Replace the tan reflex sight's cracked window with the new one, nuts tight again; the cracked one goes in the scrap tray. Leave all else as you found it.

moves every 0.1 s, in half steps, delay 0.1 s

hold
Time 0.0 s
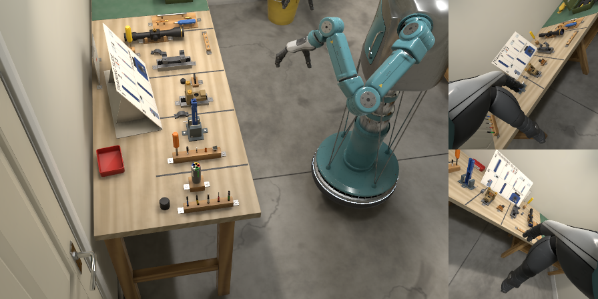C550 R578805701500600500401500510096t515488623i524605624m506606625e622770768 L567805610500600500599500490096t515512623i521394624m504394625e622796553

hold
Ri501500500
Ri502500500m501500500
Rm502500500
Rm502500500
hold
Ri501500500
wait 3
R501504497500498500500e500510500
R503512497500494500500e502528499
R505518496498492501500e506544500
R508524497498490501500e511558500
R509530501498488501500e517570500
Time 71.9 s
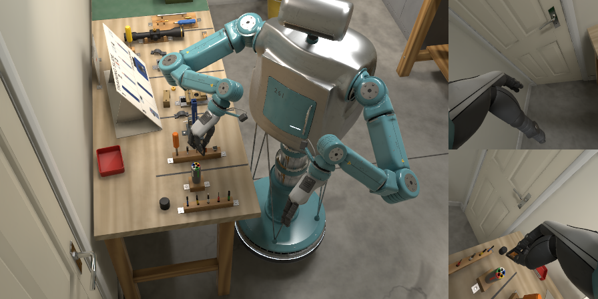C550 R483817516492599494419490442002t515536624i524553626m506554625e456791584 L557805450500600500562500578096t515512623i521394624m504394625e634796465

R435512519499510504500e476478553
R412516527498512507500e478486569
R394520531498514507500e482490581
R387522533498516507500e486490581
R384522532496516508500e492492575
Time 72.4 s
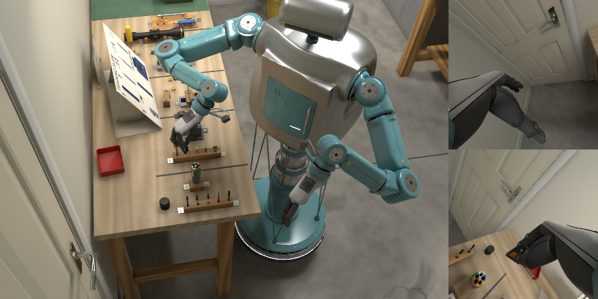C550 R462821522486599494415485450002t515536624i524553626m506554625e451786601 L557805450500600500562500578096t515512623i521394624m504394625e634796465

R386522531496516508500
R385522534497516510500
R385522534497516510500
R387524533496516508500
R390528530494514508500
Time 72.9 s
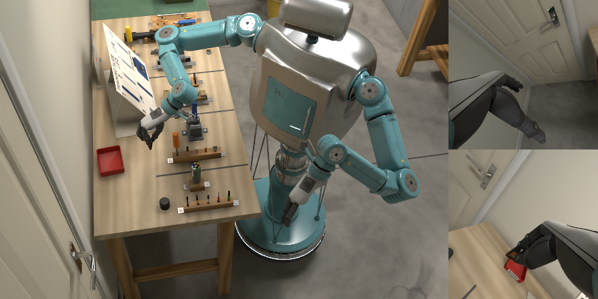C550 R431827531478597494409478464002t515536624i524553626m506554625e451785616 L557805450500600500562500578096t515512623i521394624m504394625e634796465

R398538529496514508500
R407548526496512508500
R423560523496510508500
R435568519496510506500
R446574515497508503500
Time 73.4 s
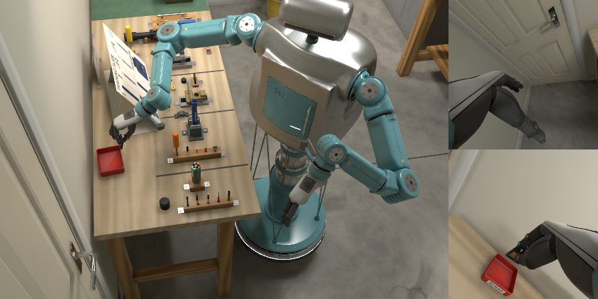C550 R406839538472596494408471475002t515536624i524553626m506554625e452789619 L557805450500600500562500578096t515512623i521394624m504394625e634796465

R453576512497506503500e505524483
R459576510498506505500
R461572509
R469560509499504503500
R477540508
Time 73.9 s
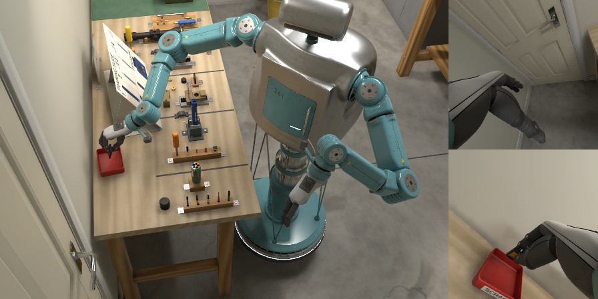C550 R394858541469595494407468480002t515536624i524553626m506554625e454796614 L557805450500600500562500578096t515512623i521394624m504394625e634796465

R489520504
R496506501
hold
hold
R500512500
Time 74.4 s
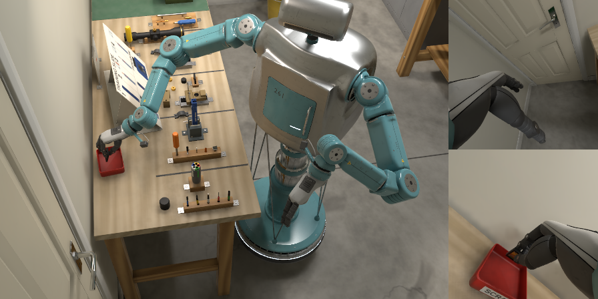C550 R392862542468595494407468481002t515536624i524553626m506554625e455797613 L557805450500600500562500578096t515512623i521394624m504394625e634796465

R498526501500502500500
R498542501
R498550501
R498542501
R498526501
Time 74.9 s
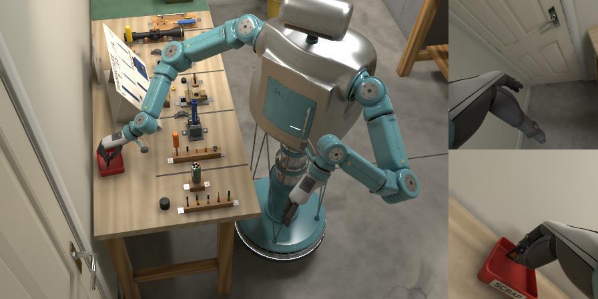C550 R391872542468595494407468482002t515536624i524553626m506554625e457802609 L557805450500600500562500578096t515512623i521394624m504394625e634796465

R500512500
hold
hold
hold
Rt501507498i499496499m500497499
Rt500501500i500499500m500499500
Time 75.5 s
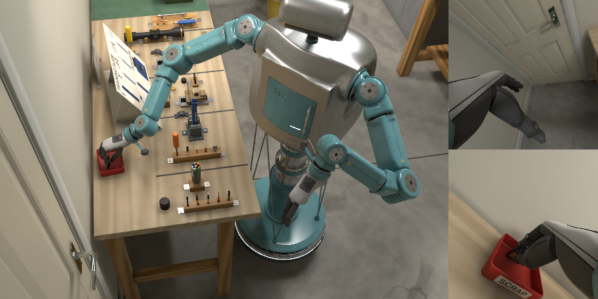C550 R391873542468595494407468482002t515536624i524553626m506554625e457803609 L557805450500600500562500578096t515512623i521394624m504394625e634796465

Rt500499500i500501500m500501500
Rt500498500i500502500m500502500
Ri500503499m500503499
Rt500498500i500503500m500503500
Rt500493500i499511500m500508500
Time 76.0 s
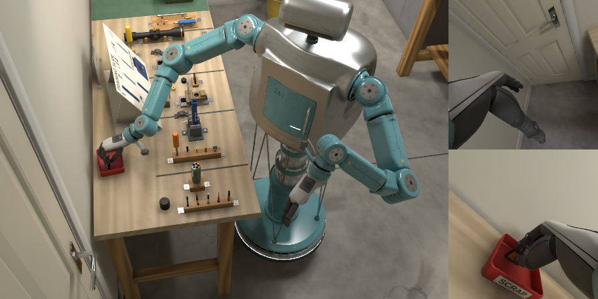C550 R391873542468595494407468482008t515534625i524556626m506558625e457803609 L557805450500600500562500578096t515512623i521394624m504394625e634796465

Rt500490500i499513500m500510501
Rt500493499m500509500
hold
hold
hold
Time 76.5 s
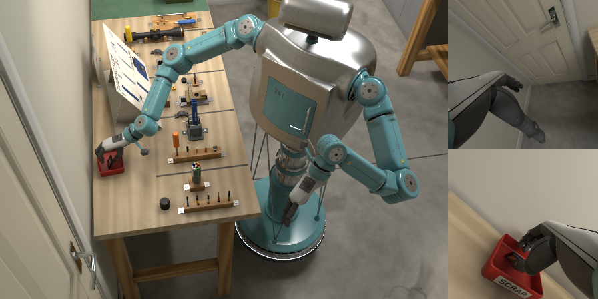C550 R391873542468595494407468482028t515525624i524569626m506568625e457803609 L557805450500600500562500578096t515512623i521394624m504394625e634796465

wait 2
R502496499
R507492502
R511486502
R513482502
R509474501e492482513
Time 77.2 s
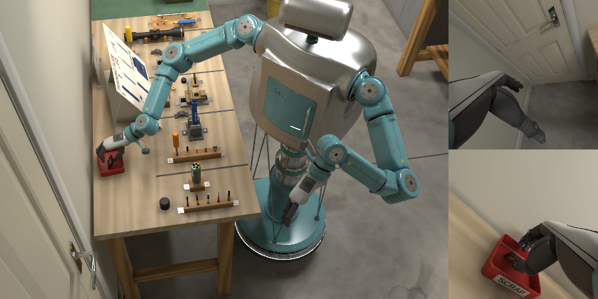C550 R393871542468595494407468482028t515525624i524569626m506568625e457802611 L557805450500600500562500578096t515512623i521394624m504394625e634796465

R504464501e490476514
R504440501e486468522
R512410498500498500500e485460531
R528390496501494497500e483450538
R550384493504492494500e487448536
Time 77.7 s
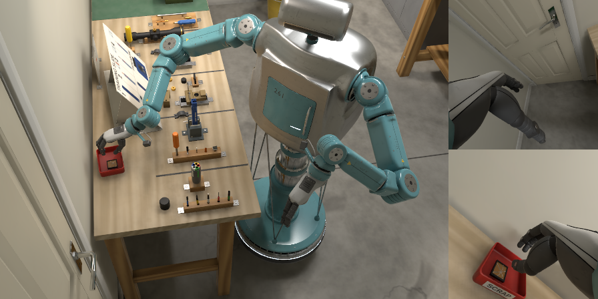C550 R396855542468595494407468481028t515525624i524569626m506568625e453792618 L557805450500600500562500578096t515512623i521394624m504394625e634796465

R569392491506488492500e490452531
R583400488506486492500
R595418488507484489500
R609436485506482487500
R619456484506478487500
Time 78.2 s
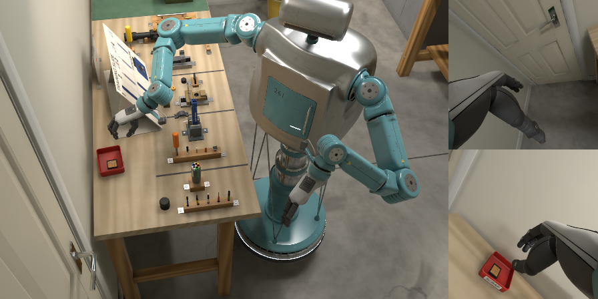C550 R416829539476597494408475469028t515525624i524569626m506568625e452783624 L557805450500600500562500578096t515512623i521394624m504394625e634796465

R627472481506478487500
R629480480507478485500e495498472
R629482480507478485500
R627480481505478485500
R623482482504478486500
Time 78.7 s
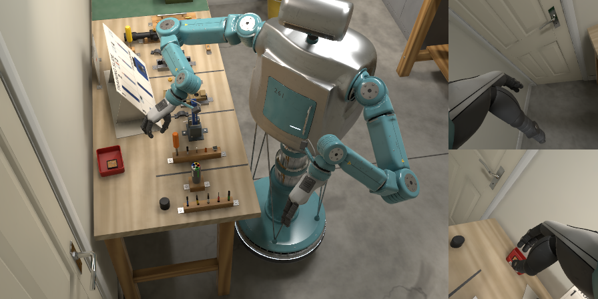C550 R446823536486599496414486452028t515525624i524569626m506568625e451783619 L557805450500600500562500578096t515512623i521394624m504394625e634796465

R605486484502480489500
R576490488501486491500
R544494493502492493500
R518498496
hold
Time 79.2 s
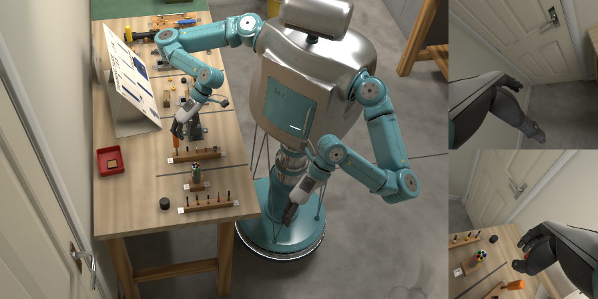C550 R470819532496600497421495439028t515525624i524569626m506568625e451786608 L557805450500600500562500578096t515512623i521394624m504394625e634796465

hold
B500500499
B499498494
B498494483
B497489471
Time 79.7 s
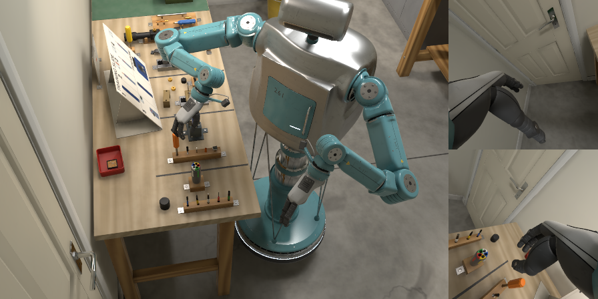C550 R469819535496600497419495441028t515525624i524569626m506568625e451786612 L554806451500600500564500577096t515512623i521394624m504394625e631796465

B496485459
B494481449
B493478440
B492476433
B491475428
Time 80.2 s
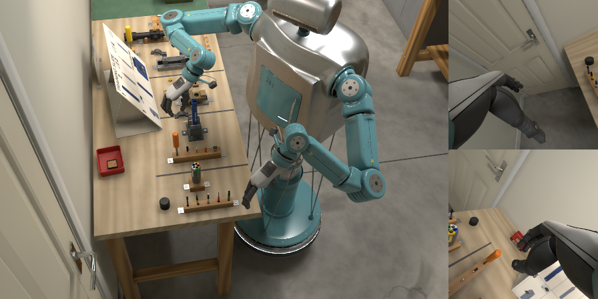C550 R456819568496600498409495458028t515525624i524569626m506568625e454786647 L523805468500600500578500562096t515512623i521394624m504394625e601796466

B491473425
B491473423
B491473424
B491474427
B491476432
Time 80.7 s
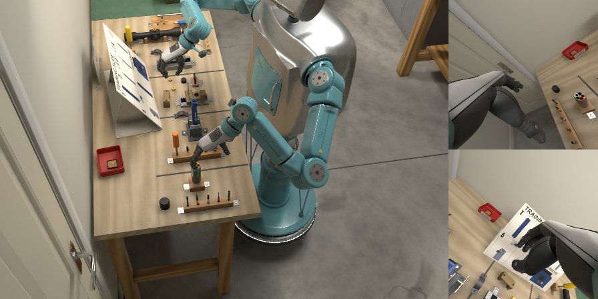C550 R451819617495600499401495486028t515525624i524569626m506568625e471786693 L486805503500600500593500537096t515512623i521394624m504394625e560796478

B492478439
B494481447
B495485456
B497489467
B498493479
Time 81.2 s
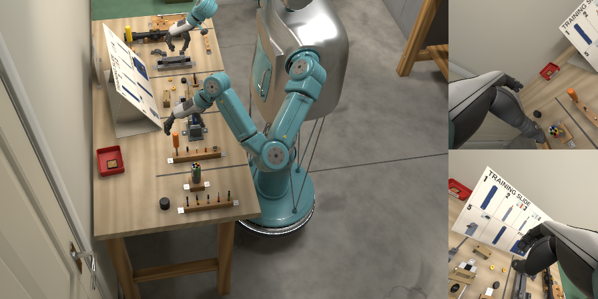C550 R455819649495600500400495505028t515525624i524569626m506568625e489786720 L468805530500600500598500519096t515512623i521394624m504394625e536796492

B499497491
hold
hold
R506516504500496500500 B500500500
R512538511500492500500
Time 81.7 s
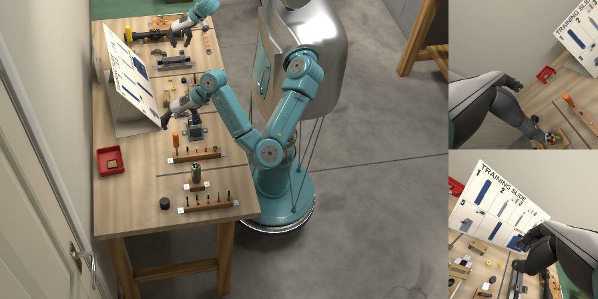C550 R456820651495600500400495506028t515525624i524569626m506568625e492786722 L467805532500600500598500518096t515512623i521394624m504394625e535796493

R524570519500488500500
R529596524500482500500
R535612526500478500500
R537618527500478500500
R534616524500482500500
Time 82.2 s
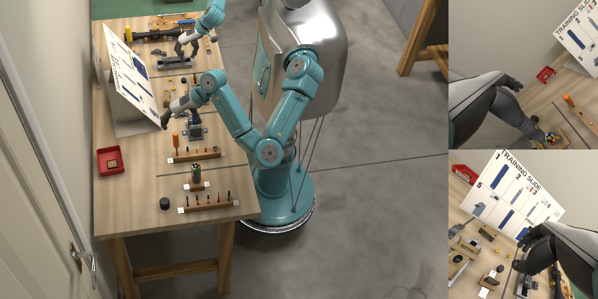C550 R463842657495600500400495492028t515525624i524569626m506568625e502790730 L467805532500600500598500518096t515512623i521394624m504394625e535796493

R526610520500484500500e536514517
R518584515500488500500e520510508
R512556509
R505528502498498501500
hold
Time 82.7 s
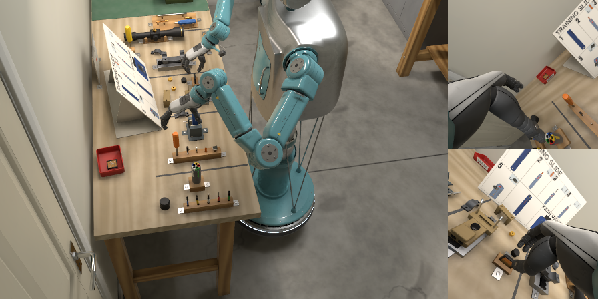C550 R468864661495600499402495481028t515525624i524569626m506568625e511795734 L467805532500600500598500518096t515512623i521394624m504394625e535796493

R500500500500500500500
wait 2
R500518500t500504500i500493499m500495500
R501536502
R501544502i500494500
R501538502t500503500i500496500m500495500
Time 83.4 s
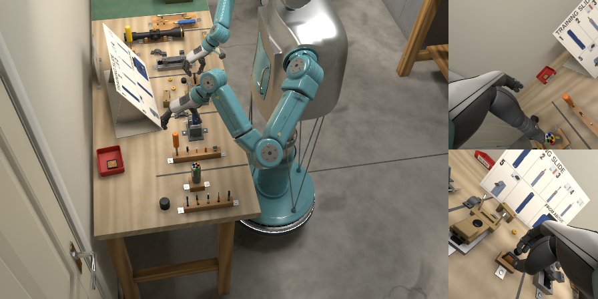C550 R468869661495600499402495481020t515528624i524563625m506564625e512797733 L467805532500600500598500518096t515512623i521394624m504394625e535796493

R500522500i500496500m500495500
R500508500t500503501i500495500m500495500
Rt500503501i500495500m500495500
Rt500504500i500495500m500495500
Rt500506500i500495500m500495500
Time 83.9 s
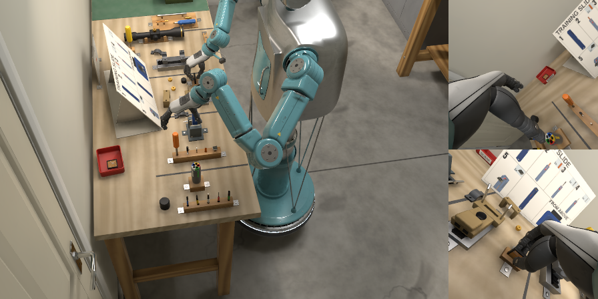C550 R468873661495600499402495481011t515531625i524557626m506558625e512799732 L467805532500600500598500518096t515512623i521394624m504394625e535796493

Rt500506500i500495500m500495500
Rt500503500i500496500m500495500
Rt501505498i499497498m500498498
Rt501510496i499496497m500497497
Rt502515494i498495497m500496496
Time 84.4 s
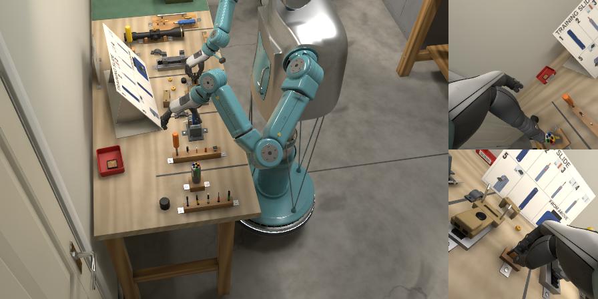C550 R468873661495600499402495481004t515534625i524553626m506553626e512799732 L467805532500600500598500518096t515512623i521394624m504394625e535796493

Rt501513496
R500492500i498493498m499494497
R500480500
R499458498
R499434496
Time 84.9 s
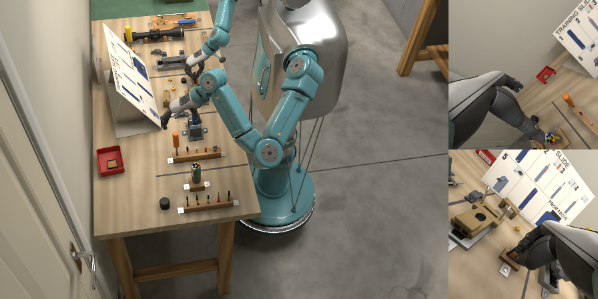C550 R468871661495600499402495481002t515536624i523553625m506554625e512798733 L467805532500600500598500518096t515512623i521394624m504394625e535796493

R495414485
R486404465e466480488
R482418436501500502500e444504462
R483446410
R489476396501500504500
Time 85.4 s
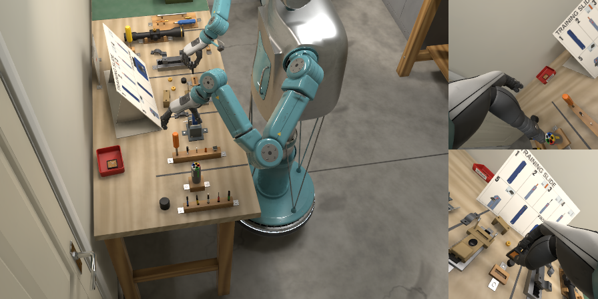C550 R466849651494600499402494481002t515536624i523553626m506554624e502796727 L467805532500600500598500518096t515512623i521394624m504394625e535796493

R491498391
R495520413499500504500
R497542450e487532451
R500552483
R501546496
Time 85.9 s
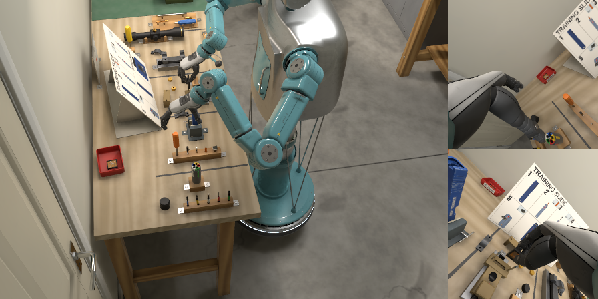C550 R464853631492600500402492481002t515536624i523553626m506554624e494807709 L467805532500600500598500518096t515512623i521394624m504394625e535796493

R502532499
R500514500
Rm500495498
hold
hold
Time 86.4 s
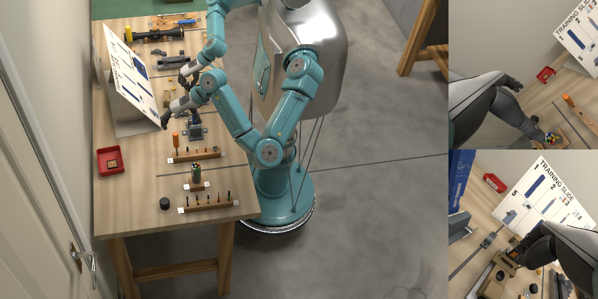C550 R464859631491600499402491481002t515536624i523553626m506554625e495809709 L467805532500600500598500518096t515512623i521394624m504394625e535796493

R498508501495502493500
R498516501493502486500
R499520503
R499520503
R500516500
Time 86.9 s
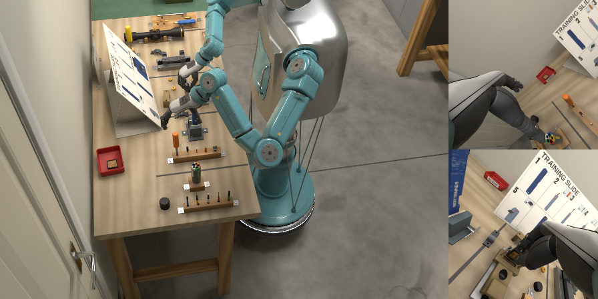C550 R464862631498600496402497482002t515536624i523553626m506554625e496809710 L467805532500600500598500518096t515512623i521394624m504394625e535796493

R500512500
R500508500
R500506500
R500506500
R500508500
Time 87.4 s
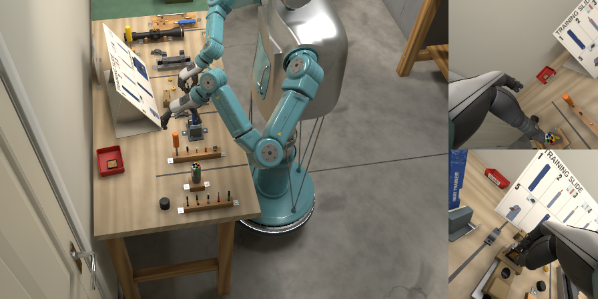C550 R464865631498600496402497482002t515536624i523553626m506554625e496810710 L467805532500600500598500518096t515512623i521394624m504394625e535796493

R500508500
R500508500
hold
hold
hold
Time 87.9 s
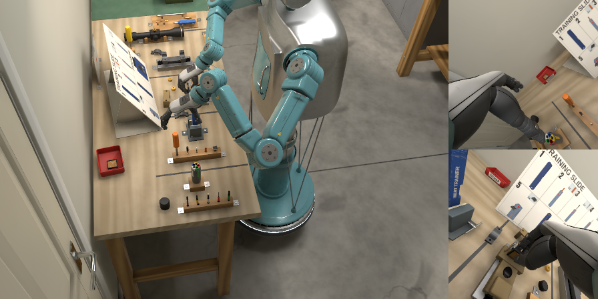C550 R464866631498600496402497482002t515536624i523553626m506554625e497810710 L467805532500600500598500518096t515512623i521394624m504394625e535796493

Rt501506498i499496499m500497499
Rt499500500i500499500m500499500
Rt500499500i500501500m500501500
Rt500499500i500502500m500502500
Rt500498500i500503500m500503500
Rt500498500i500503500m500503500
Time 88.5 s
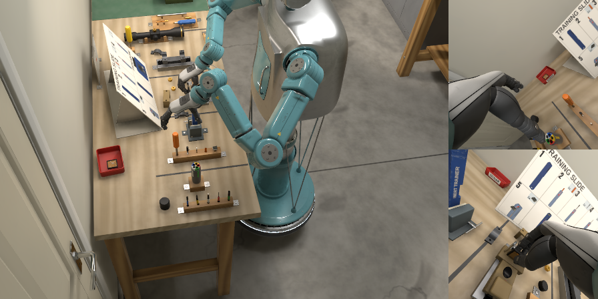C550 R464866631498600496402497482006t515534624i523555626m506555625e497810710 L467805532500600500598500518096t515512623i521394624m504394625e535796493

Rt500492500i500511500m500509500
Rt501487500i500515500m500514500
Rt501483500i500519500m500518500
Rt500482500i500518500m500519500
Rt500482500i500518500m500519500
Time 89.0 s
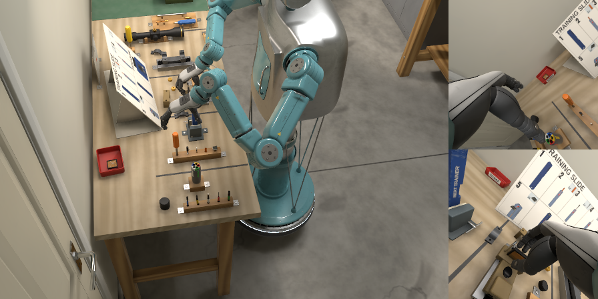C550 R464866631498600496402497482038t515519625i523573626m506572625e497810710 L467805532500600500598500518096t515512623i521394624m504394625e535796493

Rt500482500i500518500m500518500
Rt500483500i500517500m500517500
Rt500490499i500511499
hold
Rt500499500
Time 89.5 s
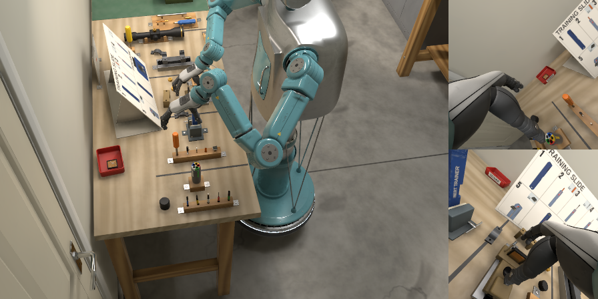C550 R464866631498600496402497482086t515496625i524597626m506597625e497810710 L467805532500600500598500518096t515512623i521394624m504394625e535796493

hold
R500498500
R500488500
R500470500501500497500
R491448499505486496500e477468506
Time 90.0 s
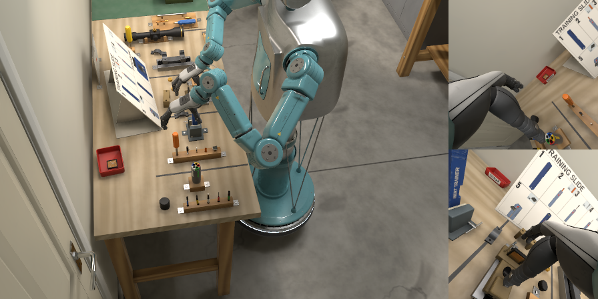C550 R464866631498600496402497482088t515495625i524598625m506598625e497810710 L467805532500600500598500518096t515512623i521394624m504394625e535796493

R478430497508464497500e469442519
R463438496506436498500
R451470498503410497500
R445494500501402497500e482428527
R449500499498414501500e477438508
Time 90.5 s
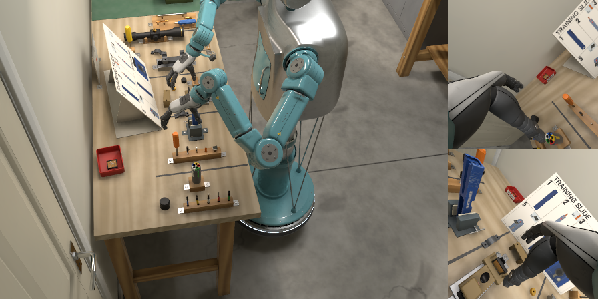C550 R457853630501600501418501443088t515495625i524598625m506598625e491796716 L467805532500600500598500518096t515512623i521394624m504394625e535796493

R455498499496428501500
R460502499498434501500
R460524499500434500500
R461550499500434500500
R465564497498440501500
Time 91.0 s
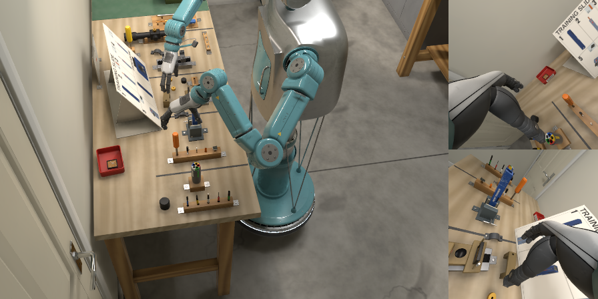C550 R445854630500600501473501404088t515495625i524598625m506598625e485786713 L467805532500600500598500518096t515512623i521394624m504394625e535796493

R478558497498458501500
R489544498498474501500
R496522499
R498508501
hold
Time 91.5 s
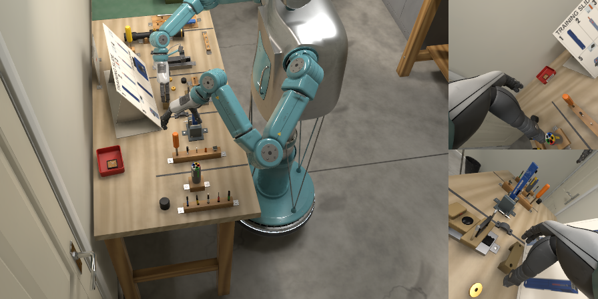C550 R440867630500600499506499400088t515495625i524598625m506598625e482795701 L467805532500600500598500518096t515512623i521394624m504394625e535796493

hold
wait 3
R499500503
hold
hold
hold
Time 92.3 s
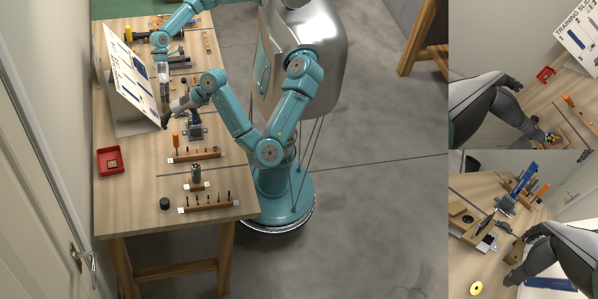C550 R439867630500600500506500400088t515495625i524598625m506598625e482795702 L467805532500600500598500518096t515512623i521394624m504394625e535796493

R499488485
R498480471502498499500
R499494462
R498514465
R499516479
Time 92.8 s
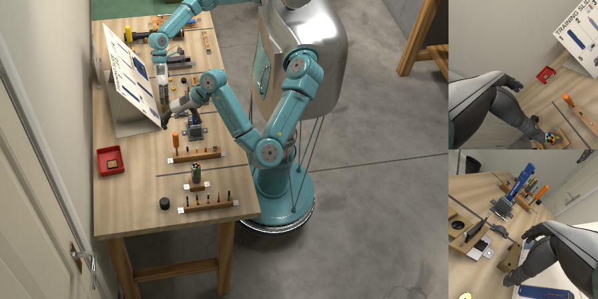C550 R439866623500600501507501400088t515495625i524598625m506598625e480795696 L467805532500600500598500518096t515512623i521394624m504394625e535796493

hold
R500500500
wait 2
R500516500
R500532500
R502540499
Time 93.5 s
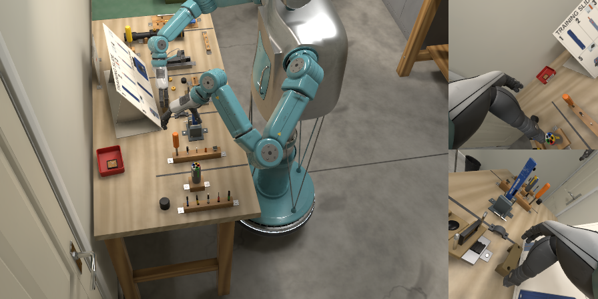C550 R439869623500600501507501400088t515495625i524598625m506598625e480798694 L467805532500600500598500518096t515512623i521394624m504394625e535796493

R500536500
R500522500
hold
hold
hold
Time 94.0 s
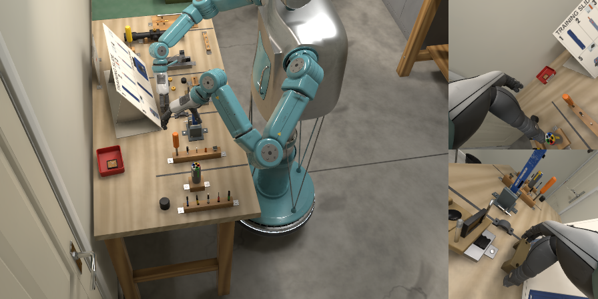C550 R439875623500600500507500400088t515495625i524598625m506598625e481800692 L467805532500600500598500518096t515512623i521394624m504394625e535796493

hold
Rt500504500i500493500m500494500
Rt500510500i500488500m500489500
Rt500510499m500489500
Rt500509499m500495500
Rt500503500i500499500m500497500
Rt500508500i500494500m500495499
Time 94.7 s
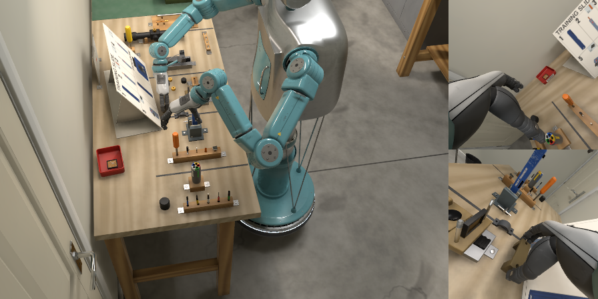C550 R439875623500600500507500400068t515505624i524587625m506588625e481800692 L467805532500600500598500518096t515512623i521394624m504394625e535796493

Rt502527498i499485500m500486498
Rt503543492i499477498m500479496
Rt502537494i499481498m500483497
Rt502532495i499483498m500484497
Rt501525497i499486499m499488498
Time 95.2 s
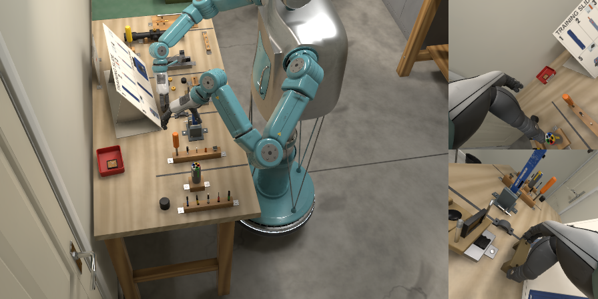C550 R439875623500600500507500400064t515506624i524585625m507585625e481800692 L467805532500600500598500518096t515512623i521394624m504394625e535796493

Rt501519499i499490500m499491499
R500488500t501514500i499492500m499493500
R500470500t501510500i499494500m500495500e492480513
R503440501t501508500i500495500m500496500e490462527
R510406503500498500500t501511500i500494500e490448539
R529390509500494500500t501515500i500492500m500493499e500442555
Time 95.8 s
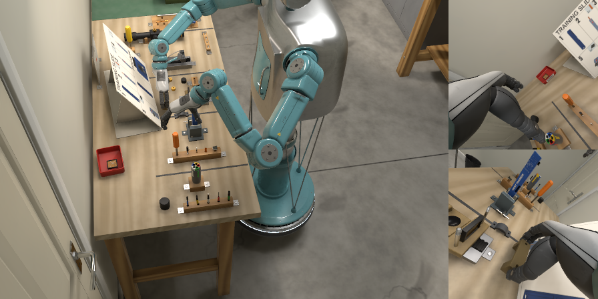C550 R439869623500600500507500400066t515505624i524585626m506586626e480796695 L467805532500600500598500518096t515512623i521394624m504394625e535796493

R555396519500492500500t501517499e510446566
R580426529499490498500i499491499e523460572
R602466536499486498500e534478573
R594500533499486498500t501515500e532492556
R562518521499490496500t501513500i499493500m500494499
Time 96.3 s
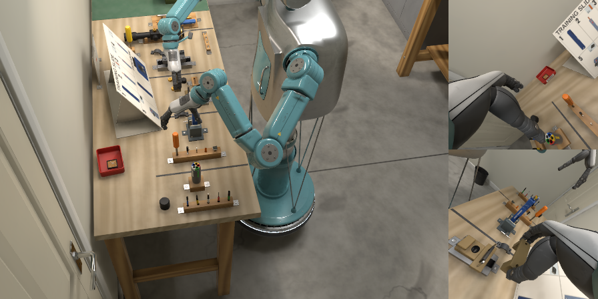C550 R458847629499600500516500401065t515505624i524585625m507586626e485784715 L467805532500600500598500518096t515512623i521394624m504394625e535796493

R529520509t501511500i499494500m500495499
R510512503t501510500i500495500m500496499
hold
Rt500512500i500494500m500495499
Rt500513500i499493500
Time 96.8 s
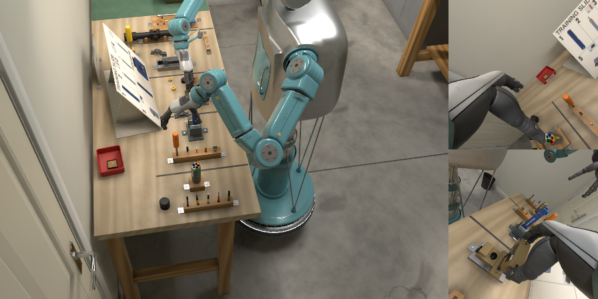C550 R464850631501600500519500402066t516505624i524585625m507586625e487785716 L467805532500600500598500518096t515512623i521394624m504394625e535796493

R500500500
R501506497
R501512497t501514500m500494500
R501516497
R499518498
